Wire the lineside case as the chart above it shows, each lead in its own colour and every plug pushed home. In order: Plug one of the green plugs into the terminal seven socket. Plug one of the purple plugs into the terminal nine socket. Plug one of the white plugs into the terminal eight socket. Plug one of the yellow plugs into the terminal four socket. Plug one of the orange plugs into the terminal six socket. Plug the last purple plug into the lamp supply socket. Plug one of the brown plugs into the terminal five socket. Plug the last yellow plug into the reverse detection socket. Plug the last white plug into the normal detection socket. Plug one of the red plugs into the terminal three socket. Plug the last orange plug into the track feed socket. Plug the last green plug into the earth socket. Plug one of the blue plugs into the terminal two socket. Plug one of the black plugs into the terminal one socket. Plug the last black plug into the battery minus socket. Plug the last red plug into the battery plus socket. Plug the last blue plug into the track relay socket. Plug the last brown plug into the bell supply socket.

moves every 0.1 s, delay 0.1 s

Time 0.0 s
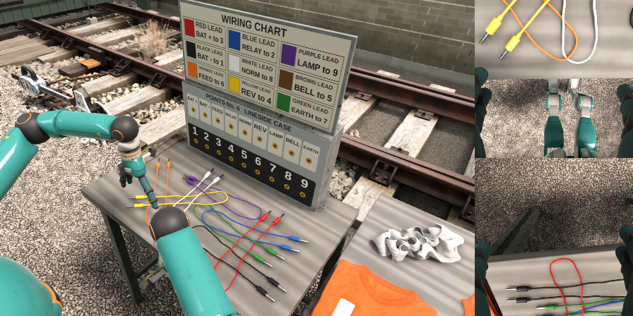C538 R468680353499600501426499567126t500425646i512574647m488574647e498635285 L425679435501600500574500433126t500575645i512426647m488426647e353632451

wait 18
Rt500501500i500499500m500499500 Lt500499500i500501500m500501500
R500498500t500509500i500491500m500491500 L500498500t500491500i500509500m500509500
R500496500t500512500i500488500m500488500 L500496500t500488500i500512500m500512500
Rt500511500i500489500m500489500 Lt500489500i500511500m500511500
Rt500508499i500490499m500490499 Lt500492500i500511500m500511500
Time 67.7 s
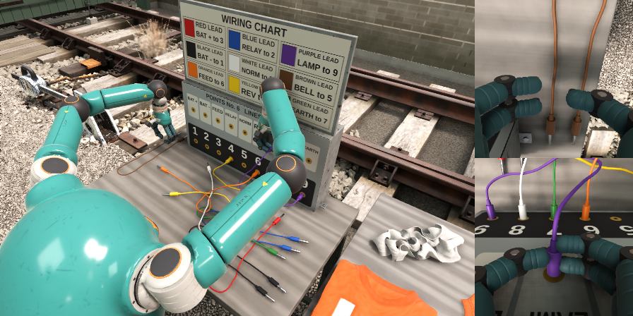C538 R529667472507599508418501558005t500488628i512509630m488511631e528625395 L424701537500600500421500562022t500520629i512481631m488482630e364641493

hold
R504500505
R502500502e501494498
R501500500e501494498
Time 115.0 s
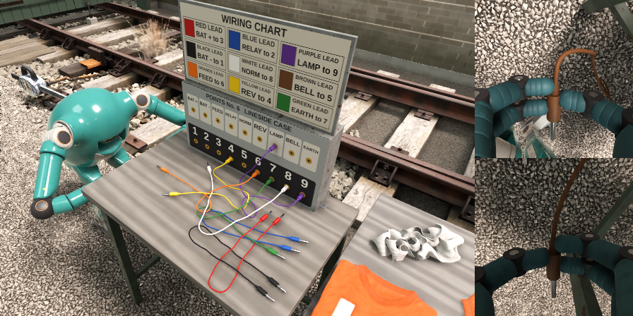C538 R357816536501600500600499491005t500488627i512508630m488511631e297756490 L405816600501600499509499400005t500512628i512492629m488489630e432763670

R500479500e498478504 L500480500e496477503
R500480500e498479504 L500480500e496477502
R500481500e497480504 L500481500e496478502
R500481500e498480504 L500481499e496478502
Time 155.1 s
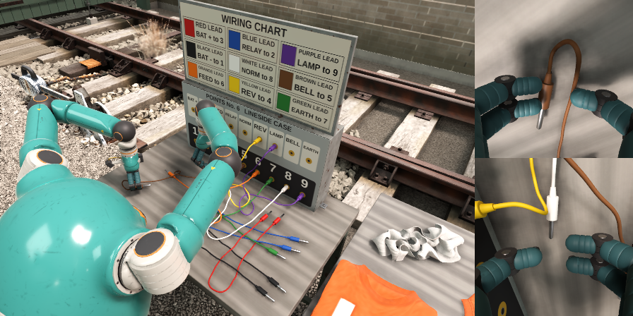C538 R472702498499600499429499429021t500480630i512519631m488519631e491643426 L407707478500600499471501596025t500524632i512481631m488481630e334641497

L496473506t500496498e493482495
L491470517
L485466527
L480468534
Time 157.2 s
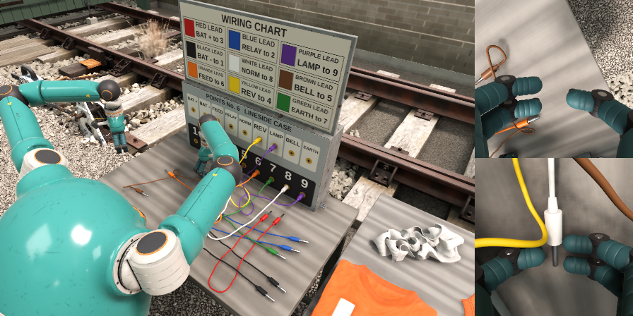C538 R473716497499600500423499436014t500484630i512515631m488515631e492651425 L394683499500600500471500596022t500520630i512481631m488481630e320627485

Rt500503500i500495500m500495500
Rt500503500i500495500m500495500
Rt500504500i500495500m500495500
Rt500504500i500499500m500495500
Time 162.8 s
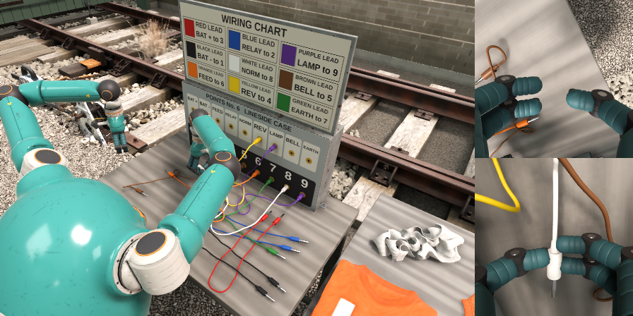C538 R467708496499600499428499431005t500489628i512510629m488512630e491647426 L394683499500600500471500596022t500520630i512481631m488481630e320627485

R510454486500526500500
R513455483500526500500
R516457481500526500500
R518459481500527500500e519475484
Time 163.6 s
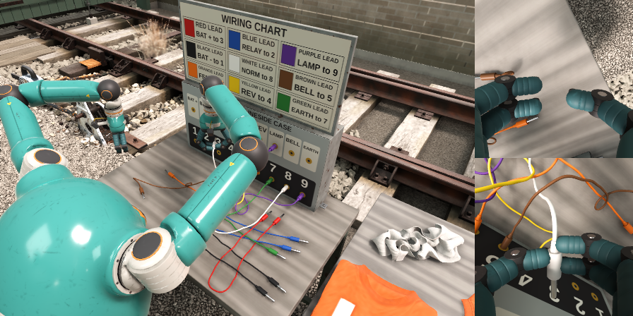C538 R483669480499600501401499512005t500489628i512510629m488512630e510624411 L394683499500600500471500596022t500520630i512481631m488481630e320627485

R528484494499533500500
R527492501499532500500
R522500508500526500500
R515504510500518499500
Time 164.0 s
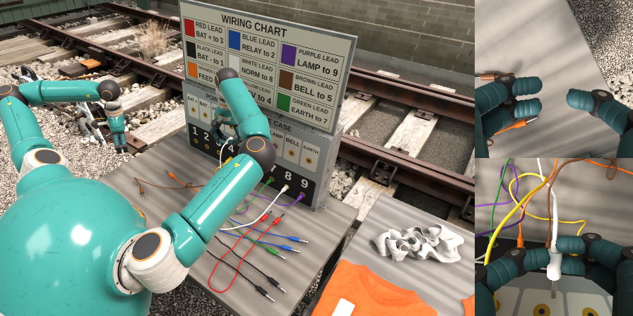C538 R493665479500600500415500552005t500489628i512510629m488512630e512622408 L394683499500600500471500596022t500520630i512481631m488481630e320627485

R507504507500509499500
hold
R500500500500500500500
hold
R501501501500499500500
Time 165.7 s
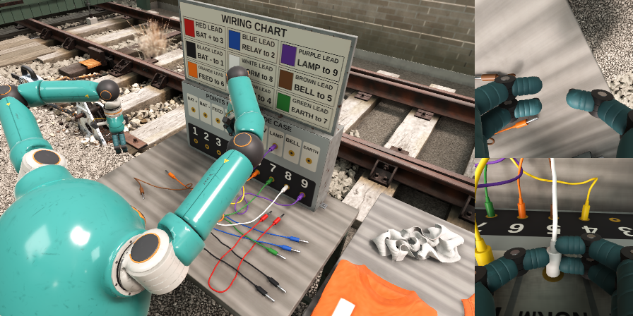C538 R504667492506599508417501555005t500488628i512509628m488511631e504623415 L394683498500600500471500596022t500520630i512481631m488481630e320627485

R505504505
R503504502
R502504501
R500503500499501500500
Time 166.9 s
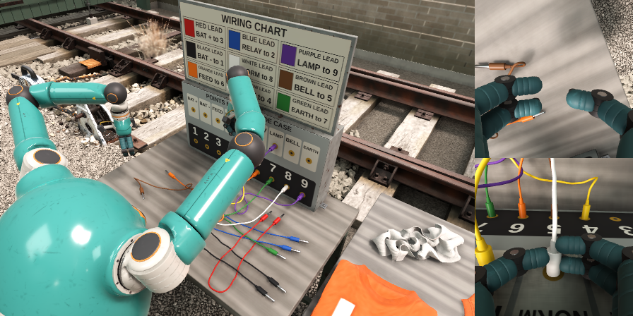C538 R504666492506599508417501556007t500487629i512510629m488512631e506623414 L403684493500600500467500594022t500520630i512481631m488481630e329631492

R498487478499504500500 L547503469500497499500e555510521
R503490463499506501500t500498501i500503501m500503501 L546504469500497500500
R509496450499508501500m500500501 L546504470500497500500
R513501445499507501500t500501500i500499500m500499500 L548504470
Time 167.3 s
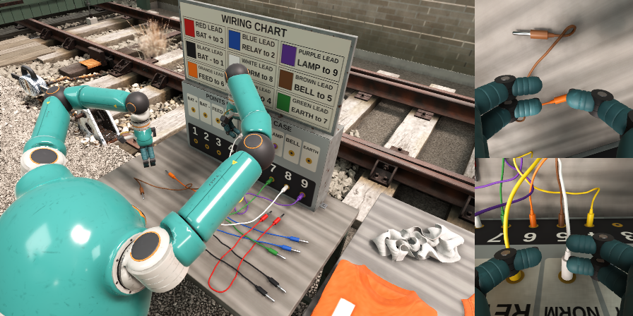C538 R503662482506600507420501560023t500480630i512519631m488519630e513620406 L423685480499600500462500593022t500520630i512481631m488481630e353636502

R515504445498506502500e535500452 L547503470500498499500
R516507446498506502500e529501451 L546504471500497500500
R516509446498506502500e525503451 L546504470500497500500
R517510447499505501500e521504450 L547504470500497499500
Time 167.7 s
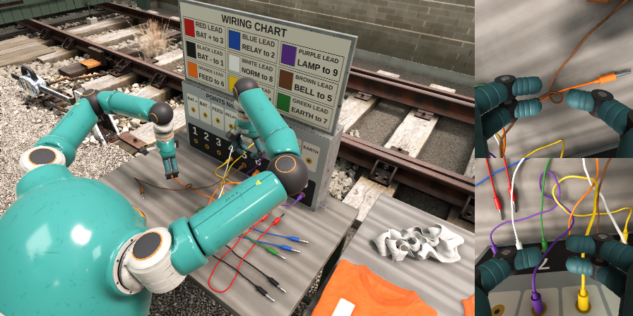C538 R510663458505600505427500568021t500481630i512519631m488519630e529620385 L444687466499600500459500591022t500520630i512481631m488481630e380640503

R518510447499505501500e517505449 L547504470500497499500
R519512447498505502500e513505446 L546504470500497499500
R519513448498505502500 L544504471501497500500
R519513449499505501500 L537502477501496500500
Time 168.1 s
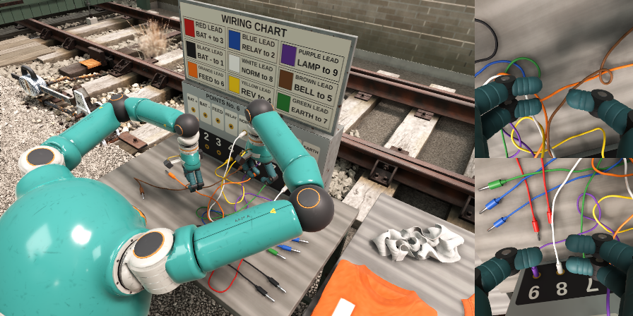C538 R519669431503600503433500574021t500481630i512518631m488519630e537622355 L468689451499600500454500589022t500520630i512481631m488481630e410641492

R518513449499505501500 L526502484500496499500
R518513450498506502500 L512501492
R518513452498507502500 L503500498
R515511461499508502500
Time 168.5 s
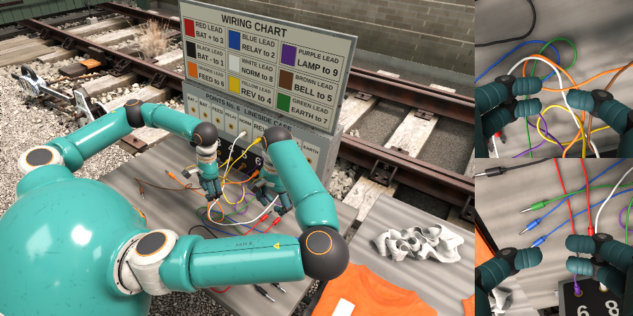C538 R526674411502600502439500579021t500481630i512518631m488519630e537624337 L477690445499600500450499587022t500520630i512481631m488481630e416641488

R510508473499507501500
R505504486499504501500
hold
hold
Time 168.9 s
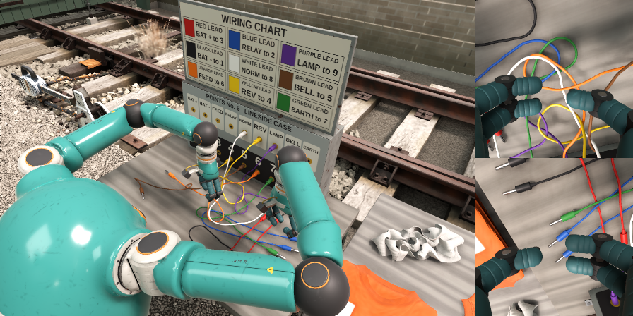C538 R531677398500600500447499585021t500481630i512518631m488519630e533624323 L477690445500600500450500587022t500520630i512481631m488481630e416641488

hold
hold
R501500500 B500496500
B500491500
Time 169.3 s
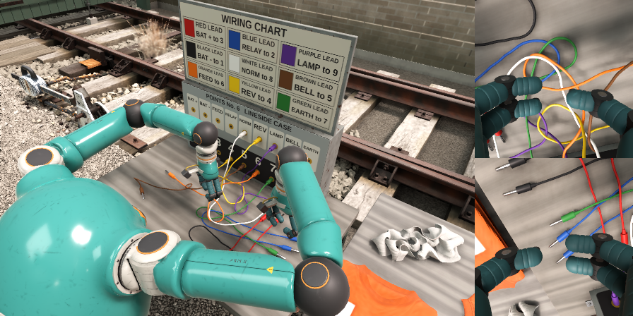C538 R531677398500600500447500585021t500481630i512518631m488519630e534624323 L477690445500600500450500587022t500520630i512481631m488481630e417641487

B500485500
B500478500
B500473500
B500470500
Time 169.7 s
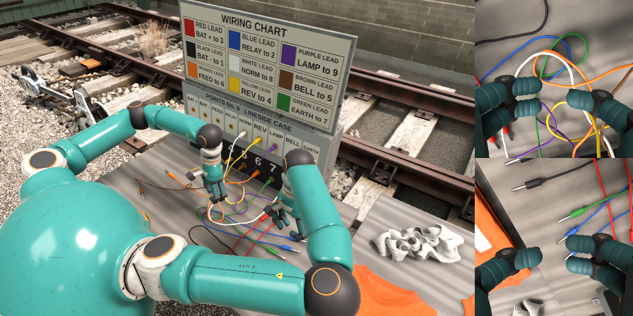C538 R537677394500600500447500585021t500481630i512518631m488519630e541624318 L483690441500600500450500587022t500520630i512481631m488481630e423641482

R500500500 B500468501
B500467501
B500466500
B500467500
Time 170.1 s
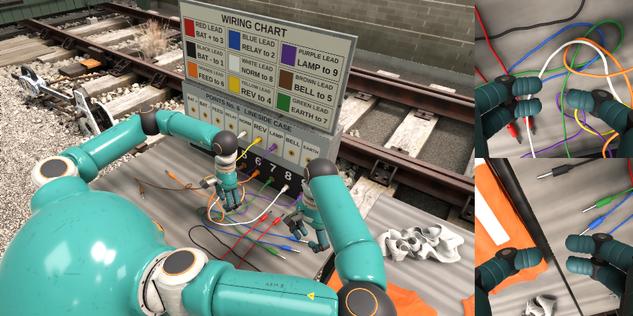C538 R548677385500600500447500585021t500481630i512518631m488519630e552624309 L495690432500600500450500587022t500520630i512481631m488481630e435641473

B500470500
B500474500
B500479500
B500484501
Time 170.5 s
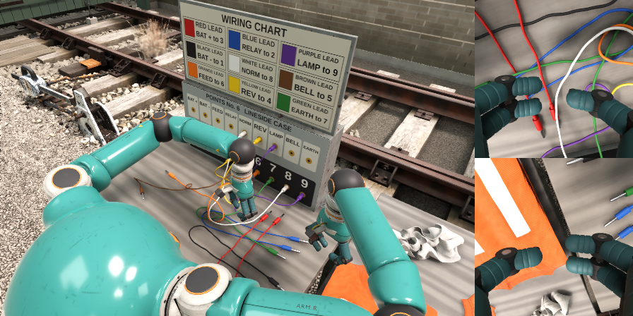C538 R559677377499600500447499585021t500481630i512518631m488519630e562624302 L505690424500600500450500587022t500520630i512481631m488481630e444641465

B500490501
hold
hold
hold
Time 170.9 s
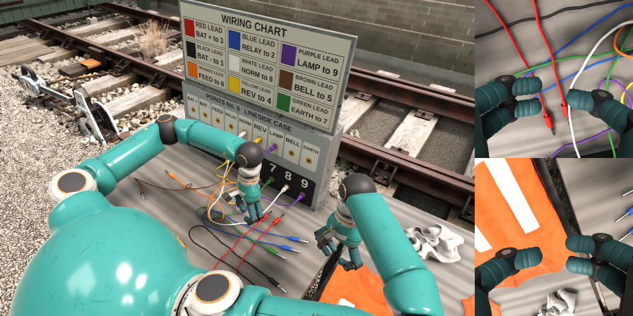C538 R562677375499600500447499584021t500481630i512518631m488519630e564624300 L508690422500600500450500587022t500520630i512481631m488481630e446641464

hold
hold
L507506503498499499500
L514513507497498498500
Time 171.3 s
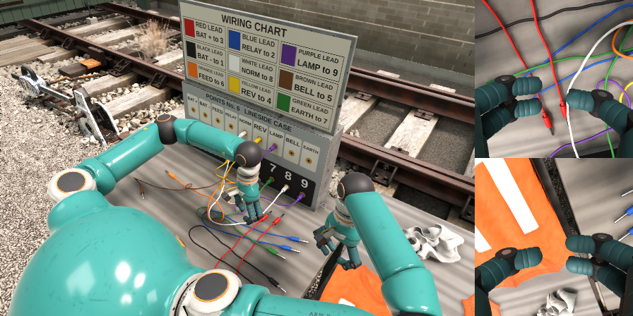C538 R561677375500600500447500585021t500481630i512518631m488519630e564624300 L508690422500600500450500586022t500520630i512481631m488481630e446641464

L519521510496497497500
L521526511495496496500
L516529509494496496500
L510531506494496496500
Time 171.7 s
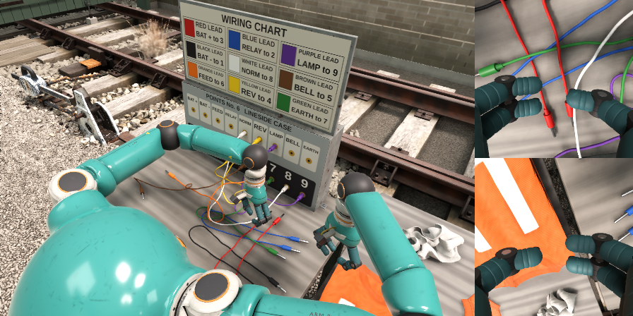C538 R561677375500600500447500585021t500481630i512518631m488519630e564624300 L516700426505600493445509583022t500520630i512481631m488481630e446649464

L505528504496496497500
L502523503498497498500
L501517502
L500512503
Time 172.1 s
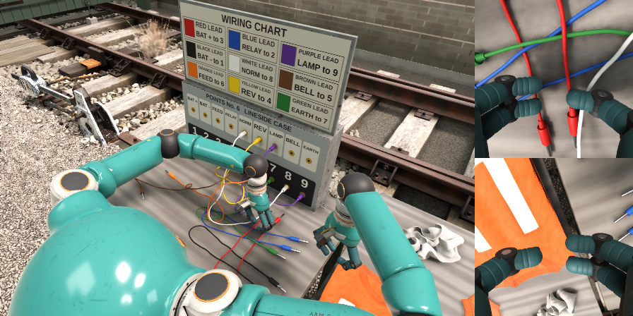C538 R561677375500600500447500584021t500481630i512518631m488519630e564624300 L518710428509599488442515580022t500520630i512481631m488481630e445655465

L501506508501500500500
L503503513502500501500
L505502516502500502500
L507502516502500502500
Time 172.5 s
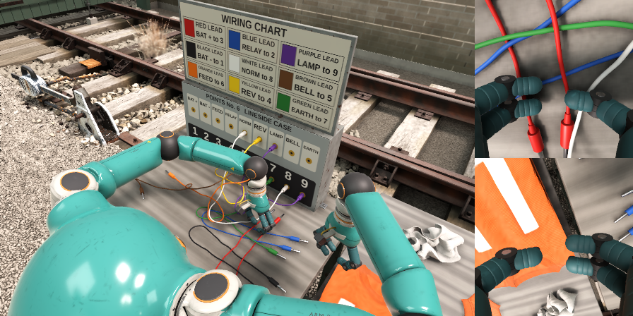C538 R561677375500600500447500585021t500481630i512518631m488519630e564624300 L519713432508599489442513580020t500518628i512481631m488481630e445656465

L508502515503500502500t500502502
L509502513503500502500
L506502508502500501500t500503503
hold
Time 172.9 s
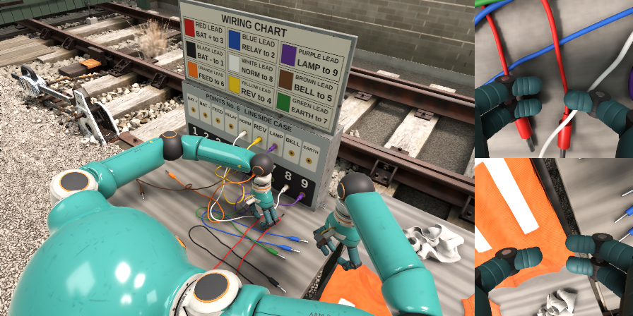C538 R561677375500600500447500585021t500481630i512518631m488519630e564624300 L522714437505600492441509581019t500518628i512481631m488481630e447655463

L501502502t500504503
hold
hold
Lt500505504
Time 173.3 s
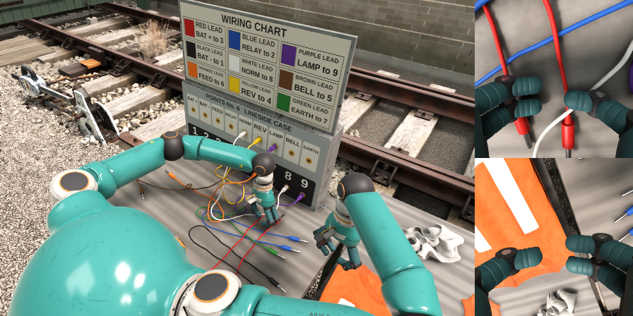C538 R561677375500600500447500584021t500481630i512518631m488519630e564624300 L523714437505600493441509581020t500518628i512481631m488481630e448655462

hold
L500501501t500501501i500501499m500501499
L500498501t500495498i500506498m500505498
L499492501500499500500t500498499i500502499m500502499
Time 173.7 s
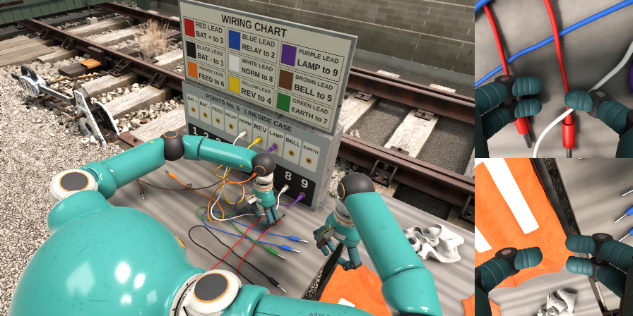C538 R561677375500600500447500584021t500481630i512518631m488519630e564624300 L523713437505600493442509581020t500518629i512482630m488482630e448655462

L498484499501497501500t500493497i500507498m500506498
L494481495502494502500t500499500i500501500m500501500
L489483489503491502500t500503502i500498501m500499501
L485488488503491503500m500497502
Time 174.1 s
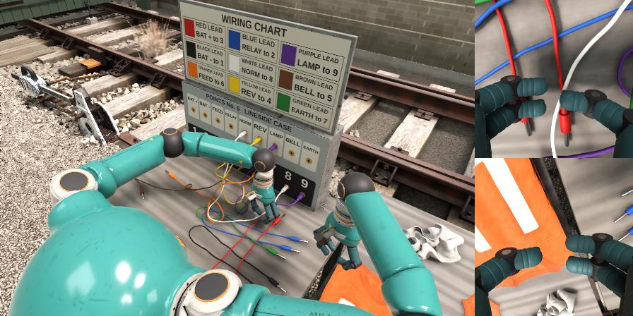C538 R561677375500600500447500584021t500481630i512518631m488519630e564624300 L521708437504600495437506578010t500513627i512487629m488486629e448652463

L485493489502492503500t500503502
L489497491501494502500i500499501
hold
hold
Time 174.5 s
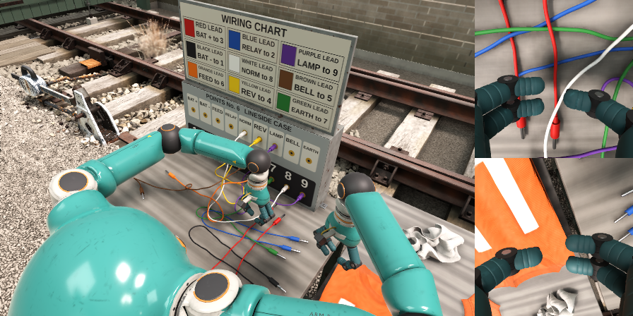C538 R561677375500600500447500585021t500481630i512518631m488519630e564624300 L516704432501600499428502570017t500518629i512484630m488484630e447649464

hold
L493503492500508500500t500498499i500501499m500501499
L487507486500515500500t500494497i500505498m500504498
L488511487500513500500t500497499i500502499m500502499
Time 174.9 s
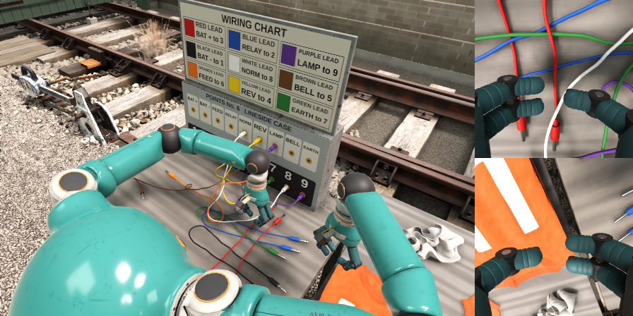C538 R561677375500600500447500585021t500481630i512518631m488519630e564624300 L513705429501600499434501575016t500517629i512484630m488484630e446650464

L492513491500508500500t500494497i500505498m500505498
L496516496500504500500t500502501i500499501m500499501
L499516499t500502502m500499502
L500512500
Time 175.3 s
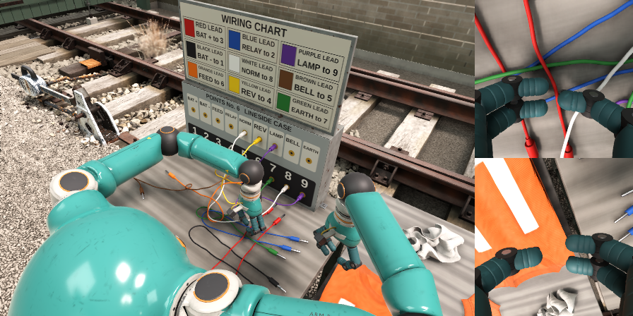C538 R561677375500600500447500585021t500481630i512518631m488519630e564624300 L510712426501600499443501582009t500513628i512487629m488487629e445654465

L500508500t500497501i500503501m500503501
Lt500495500i500504500m500505500
L500502500t500495500i500504500m500505500
Lt500496500i500505500m500505500
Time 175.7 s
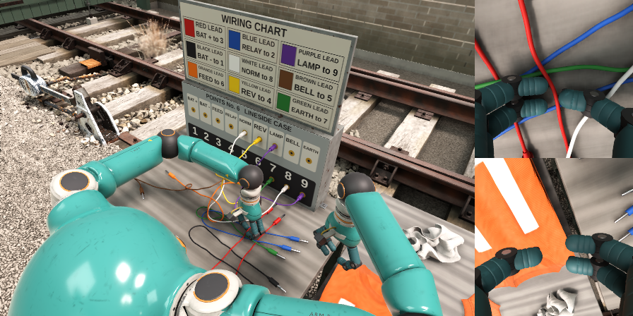C538 R561677375500600500447500585021t500481630i512518631m488519630e564624300 L510714426501600499442501582008t500512629i512487630m488488631e445655465

Lt500497500m500505500
Lt500497500i500505500m500505500
Lt500496500i500500499m500505500
Lt500496500m500506500
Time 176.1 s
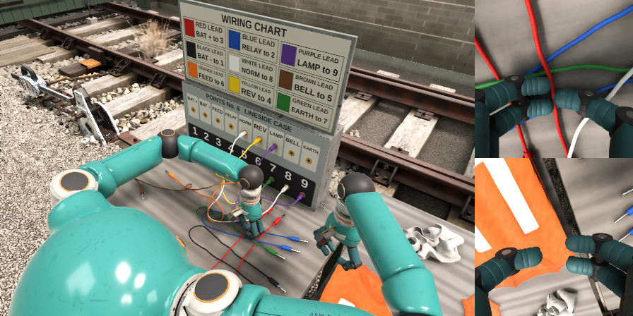C538 R561677375500600500447500585021t500481630i512518631m488519630e564624300 L511714426501600499442502582000t500509630i512489631m488493631e445655465

Lt500495500i500499500m500506499
Lt500496496i500505498m500505496
Lt500490492i500510496m500510493
Lt500486489i500514494m500513491
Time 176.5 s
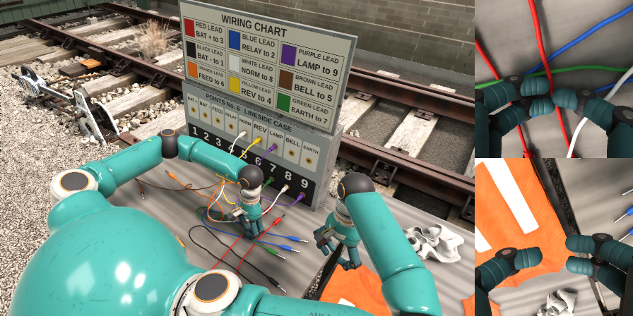C538 R561677375500600500447500584021t500481630i512518631m488519630e564624300 L511714426501600499443502582000t500507631i512489630m488494632e445655465

L499501500500501501500t500487490i500512494
L496499496500504501500
L492497491501507500500m500513492
L487493484501510500500
